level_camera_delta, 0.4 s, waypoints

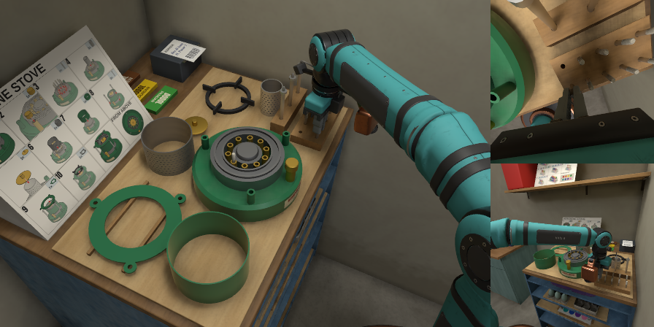R 187 753 776, 0 100 0, 59 0 81, 6. Camera 827, 0 75 66, 100 0 0

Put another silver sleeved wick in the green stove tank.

R498463499500500500494
